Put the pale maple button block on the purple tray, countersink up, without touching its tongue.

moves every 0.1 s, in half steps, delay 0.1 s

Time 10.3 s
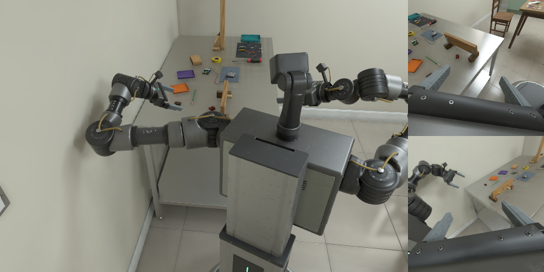C538 R571655509428537558563501577110e682638471 L465690558572554543535525410110e409671467

hold
B504500500
B516500500
B531500500
B544500500
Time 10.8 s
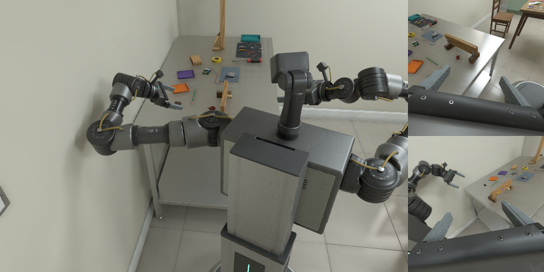C538 R572654511428537559563501577110e683638473 L467689561572554543535525410110e410671469

B553500500
B559500500
B559500501
B553500501
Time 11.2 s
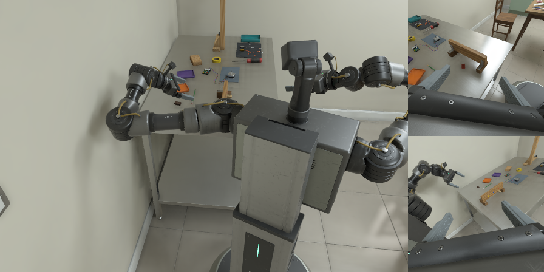C538 R585655532428537558563501577110e694638491 L479690582572554543535525410110e421671488

B545500500
B533500500
B518500500
B506500502
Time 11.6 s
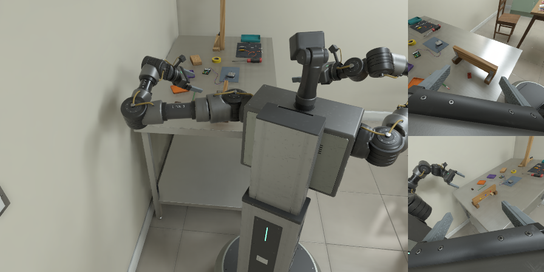C538 R593655548427537558563502578110e704638508 L487690597572555543535525410110e430671504

B501500506
B501500513
B501500520
B502500527
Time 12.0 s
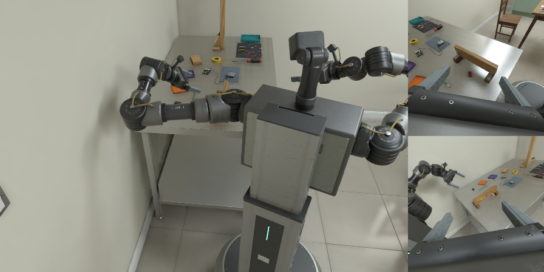C538 R591655548426537557561501579110e704638512 L484689595571554545537525411110e430671503

L498500499 B503500533
B504500539
B505500545
B506500551
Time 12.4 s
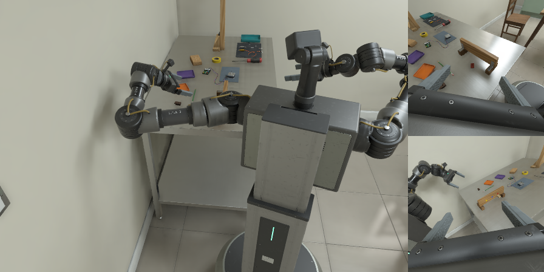C538 R583655551421537549553501585110e699638525 L472690586566554552546525415110e428671491

B506500556
R498500500 B506500561
B507501566
B508501570
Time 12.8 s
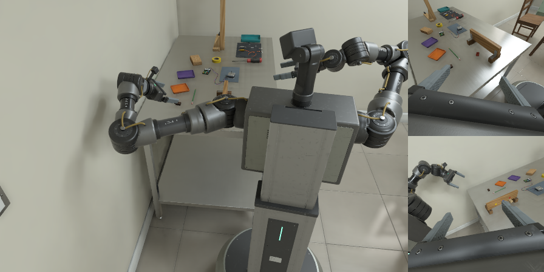C538 R570655554414537535538501593110e689638547 L454690570556554562560525424110e427671469

R500500500 L500500500 B508501573
L500500500 B508501577
B508501579
B508501582
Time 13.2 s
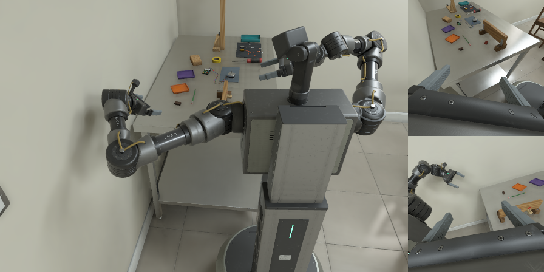C538 R552655554408537515516501599110e670638573 L435690544541554573575525439110e431671441

B509501585
B509501586
L500500500 B509501585
B509501588
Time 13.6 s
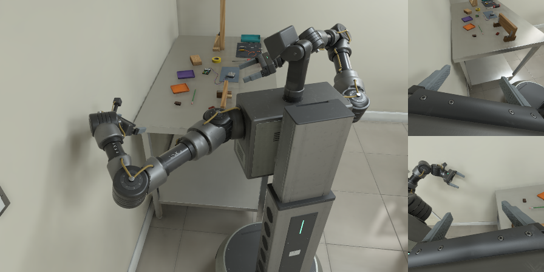C538 R531655549407537492491501600110e642638597 L421690511522554581588525459110e443671410

B509501587
B509501586
B509501584
B509501583
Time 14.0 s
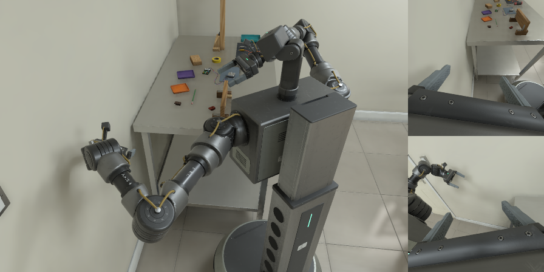C538 R513655539413537468466501594110e607638613 L416690474501554584595525483110e463671382

B509501583
B508501578
B508501576
B507501572
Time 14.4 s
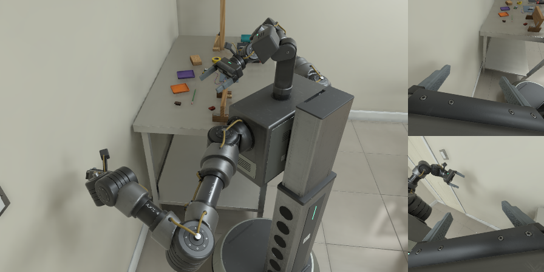C538 R498655526423537448445501583110e572638621 L420690440481554582597525507110e487671361

B507501568
B507501564
B506501559
B505501553
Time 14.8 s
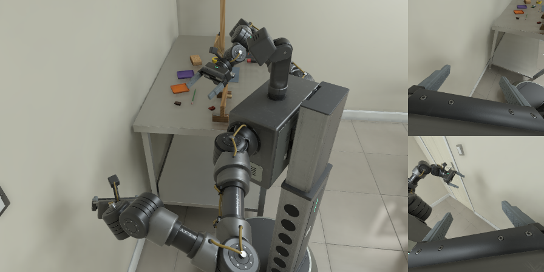C538 R489655513434537434429501571110e541638620 L429690413465554576593525526110e512671349

L500498502 B505501549
B504501543
B504501536
R500500502 L500500502 B503501530
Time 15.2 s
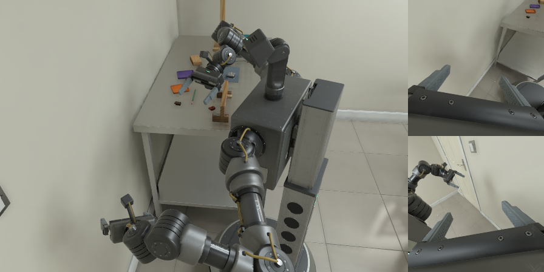C538 R484655503444537426420501561110e520638616 L438690395455554571589525538110e530671343

B502501524
L500500502 B501501517
R502498501 L499500502 B501501512
L499500502
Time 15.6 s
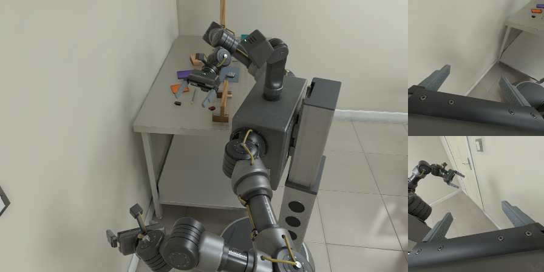C538 R482655498449537422417501555110e510638613 L444690388450554568586525544110e540671341

hold
hold
hold
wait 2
R498498511 B500500500
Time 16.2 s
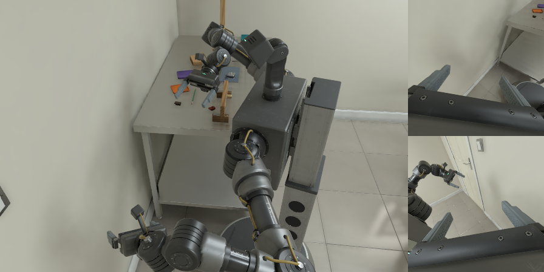C538 R482655498449537422416501555110e509638612 L444690387450554567586525544110e541671341

R497498523500502500500
R495496542500504500500
R496494561501506498500
R494492581501510498500
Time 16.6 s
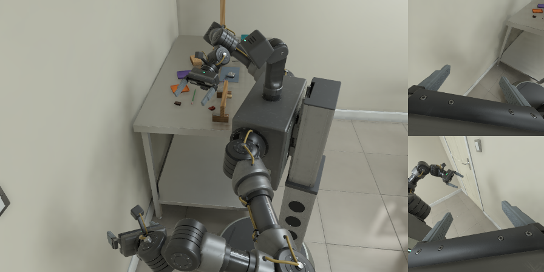C538 R482654502448537423417501556110e512640616 L444690387450554567586525544110e541671341

R494494598501512498500
R496496608501514498500
R499498611501516498500
R502500615501518496500
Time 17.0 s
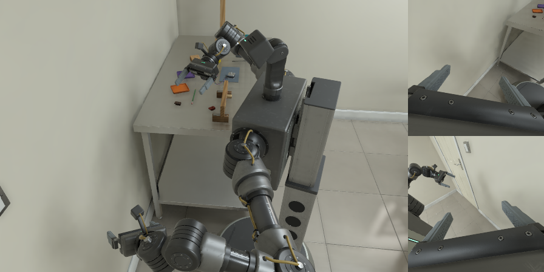C538 R480653522443539428422502563110e527644630 L444690387450554567586525544110e541671341

R505504612501518496500
R509510611503518495500e607524545
R513512612503520495500
R517516611503522495500
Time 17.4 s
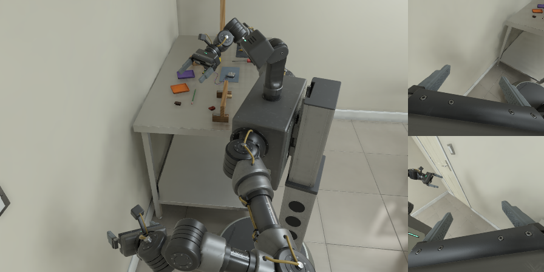C538 R481654545435541436431503572110e548651642 L444690387450554567586525544110e541671341

R523520610503522495500
R527524607503522495500
R530526604503522495500
R534530603503524495500
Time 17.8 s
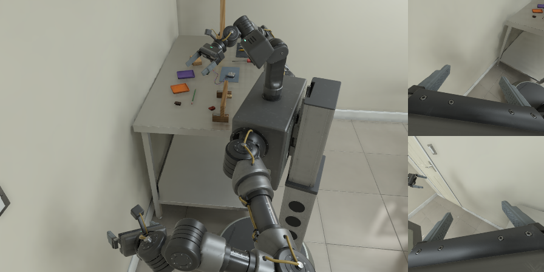C538 R486658569427544448443504582110e572657647 L444690387450554567586525544110e541671341

R538534602503524495491
R543538597503524495500
R544542594503524495483
R550546591503524495500
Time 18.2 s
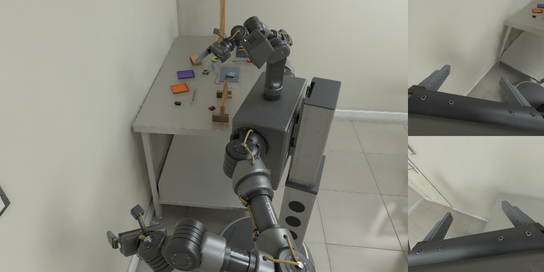C538 R494665590421547461458504591109e595662646 L444690387450554567586525544110e541671341

R553550586503522495489
R556552582503522495500e607506457
R557556579503524495492e597506451
R558558575503522495500
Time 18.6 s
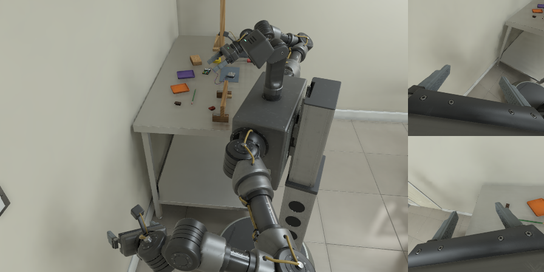C538 R505675609417551476474503597083e619664638 L444690387450554567586525544110e541671341

R561562570503520495491
R564566565501520496500
R565570561501522496491
R564574555503520495500e562508447
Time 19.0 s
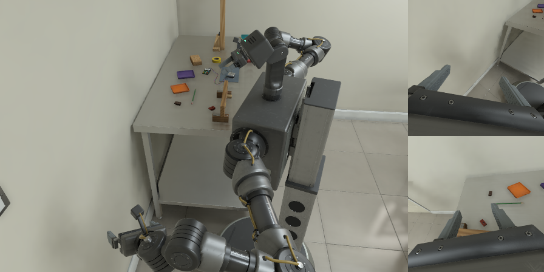C538 R517688624416553490489502599066e637664626 L444690387450554567586525544110e541671341

R565578549503518495491e549512448
R562582539501516498500e546516448
R558586530501514498492
R547580518501512498500
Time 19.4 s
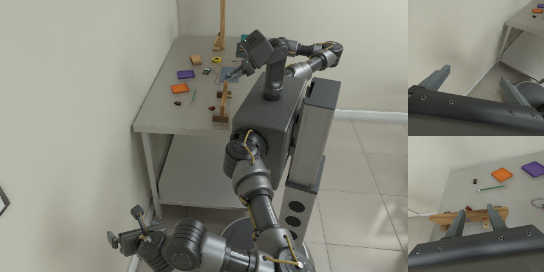C538 R531705634417556502503501600048e649666615 L444690387450554567586525544110e541671341

R536576506501510496500
R519564496501508498500
R506548488501506498500
R499532488500504498500
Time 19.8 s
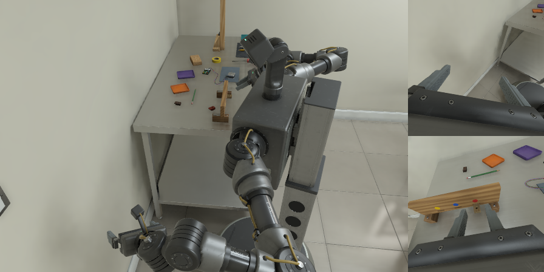C538 R538721636418557508510500599040e653669609 L444690387450554567586525544110e541671341

R496518491
R497508495e500514500
Re503510497
R500500500
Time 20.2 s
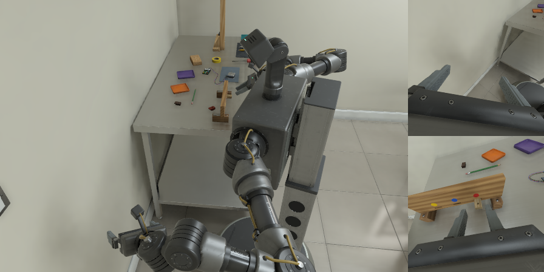C538 R538725634419558510512500599040e653671609 L444690387450554567586525544110e541671341

hold
hold
R495504503
R489510505
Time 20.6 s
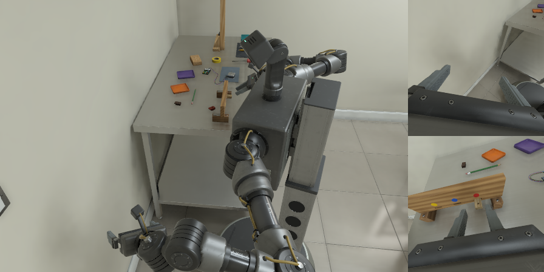C538 R538725634419558510512500599040e653672609 L444690387450554567586525544110e541671341

R479516507
R473520508
R471520509500502502500
R475520506
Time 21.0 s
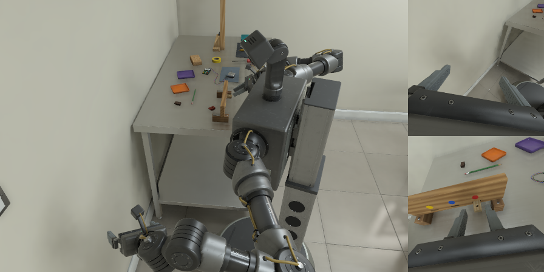C538 R534728636419558509512500599040e649673614 L444690387450554567586525544110e541671341

R480516503
R484512502
R488508503
R492504502
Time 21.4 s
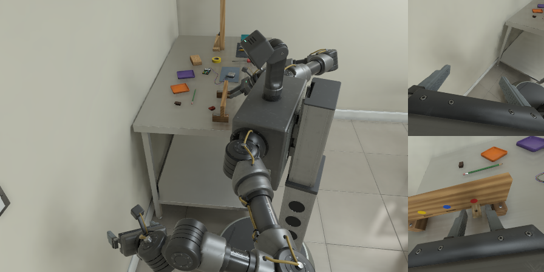C538 R529732637418557510513500599040e645674618 L444690387450554567586525544110e541671341

hold
R500500500
R500500500500500500460
hold
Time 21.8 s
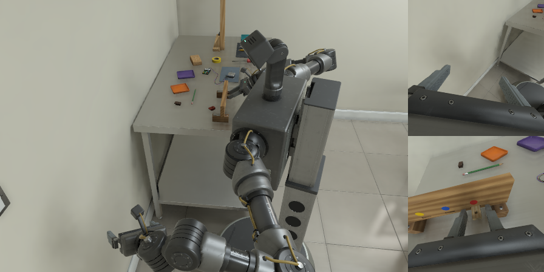C538 R528732637418557510513500599040e644674619 L444690387450554567586525544110e541671341

hold
hold
hold
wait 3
R508500498
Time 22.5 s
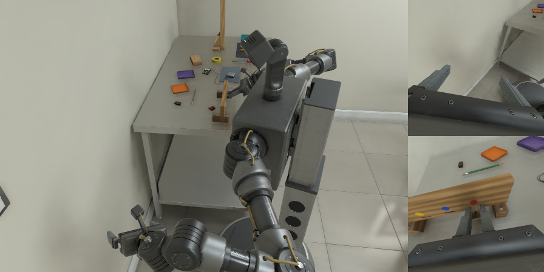C538 R528732637418557510513500599019e644674619 L444690387450554567586525544110e541671341

R516500498
R530498503
R538494512
R545484533500502500500e527496467
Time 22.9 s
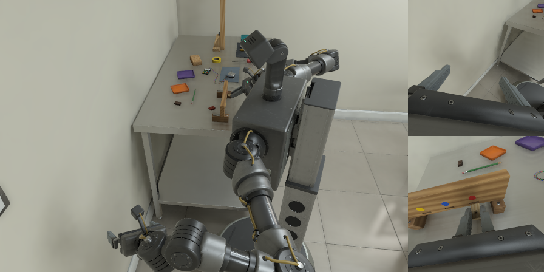C538 R533732637418557510513500599019e647674616 L444690387450554567586525544110e541671341

R544474558500506498500
R531468581500510498500
R512466596500512498500
R487468604500514500500
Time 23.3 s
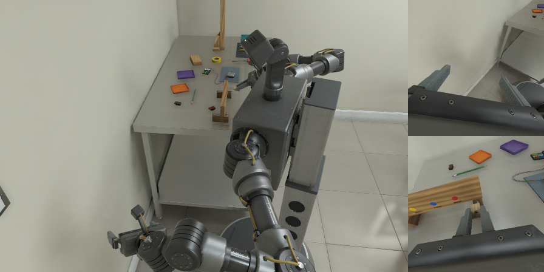C538 R540727651420558514518500598019e651672612 L444690387450554567586525544110e541671341

R464472601500516500500e453498554
R444478595500516498500e440504559
R432482589501518498500e427502568
R422486582501520498500e423496565
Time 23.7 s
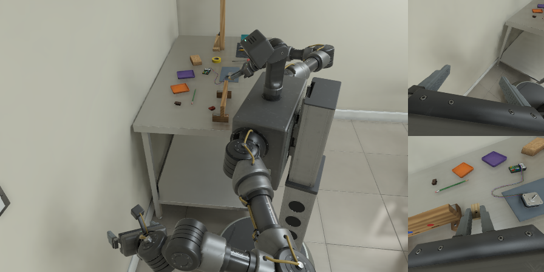C538 R532721671422558522528501596019e642670622 L444690387450554567586525544110e541671341

R419492576500520498500e414500563
R415496569500520498500
R411498568502520500500
R408502564501520498500
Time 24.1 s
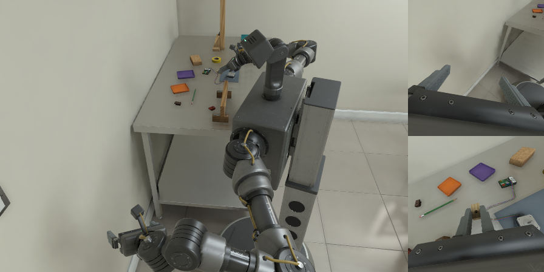C538 R515719687426559532541501591019e624670635 L444690387450554567586525544110e541671341

R406504563501520498500
R405506559500520498500
R408510556500518500500
R408514554502518500500
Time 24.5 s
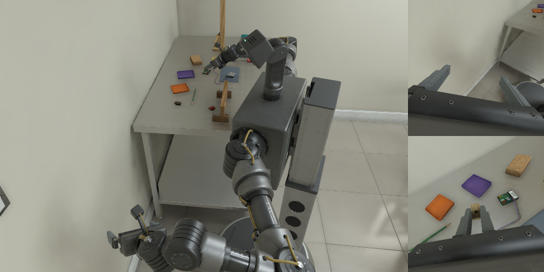C538 R495720700432560542553501585019e602669645 L444690387450554567586525544110e541671341

R408518554501518498500
R406522555501516498500e373504509
R412528553502514500500e372510499
R423532549502512500500e383514490
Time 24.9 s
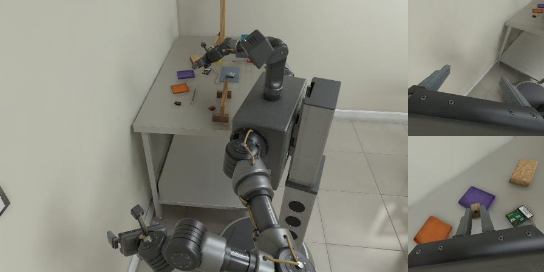C538 R476725711438561549562500579019e576670648 L444690387450554567586525544110e541671341

R440540543500510500500
R459540534502506500500
R476540522502504500500
R492532510
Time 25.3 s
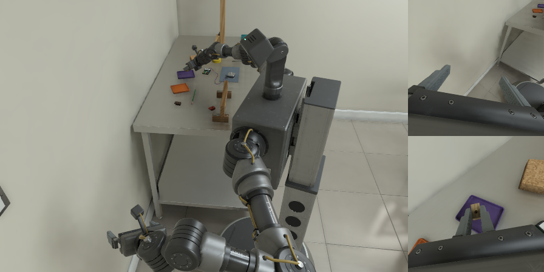C538 R464732720441561553566500575019e554674645 L444690387450554567586525544110e541671341

R497520505
R500510502
hold
R500500500
